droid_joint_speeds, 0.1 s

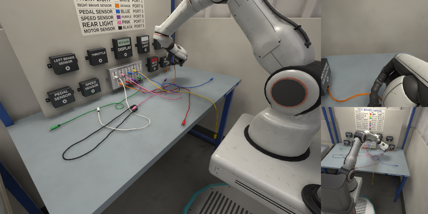R joints 17 41 78 -71 66 123, 727 -372 106, 40 -23 -89, -49 -87 0, 0, tips 25 55 155, 27 73 158, 9 64 89, -15 61 79, -31 59 72. Torso joints 488. Base. Camera 85 503 422, 57 -64 -52, -76 -65 -2

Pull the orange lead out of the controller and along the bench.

[0.14, -0.08, 0.19, -0.03, -0.15, 0.09, 1.00, 0.000, 0.000, 0.000, 0.000, 0.000, 0.000, 0.000, 0.000, 0.000, 0.000, 0.000, 0.000, 0.000, 0.000, 0.000, 0.000, 0.000, 0.000, 0.00]
